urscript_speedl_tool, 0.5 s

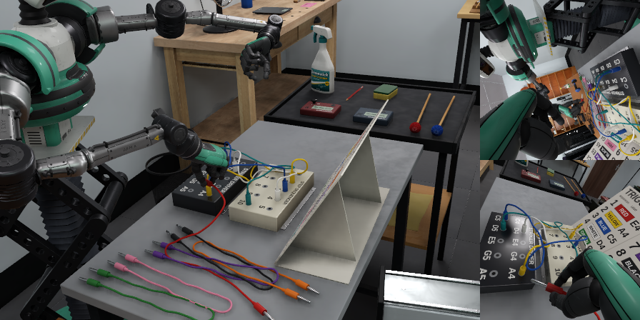R -120 613 1085, -12 98 19, 86 1 52, 2, tips 15 35 124, 16 58 126, 7 46 63, -10 43 56, -22 42 50. L 26 476 1451, 24 43 -87, 96 1 27, 8, tips 15 -30 124, 15 -63 125, 6 -43 74, -10 -40 66, -22 -39 59. Base. Camera 1550, -3 46 89, 100 7 0

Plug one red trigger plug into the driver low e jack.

speedl(in_tool([0.097, 0.033, -0.029, 0.03, -0.56, -0.45]), a=5) # right
rq_move(255) # right
set_thumb([0.000, 0.000, 0.000]) # right
set_index([0.000, 0.000, 0.000]) # right
set_middle([0.000, 0.000, 0.000]) # right
set_ring([0.000, 0.000, 0.000]) # right
set_little([0.000, 0.000, 0.000]) # right
speedl(in_tool([0.000, 0.000, 0.000, 0.00, 0.00, 0.00]), a=5) # left
rq_move(232) # left
set_thumb([0.000, 0.000, 0.000]) # left
set_index([0.000, 0.000, 0.000]) # left
set_middle([0.000, 0.000, 0.000]) # left
set_ring([0.000, 0.000, 0.000]) # left
set_little([0.000, 0.000, 0.000]) # left
set_base([0.000, 0.000, 0.000])
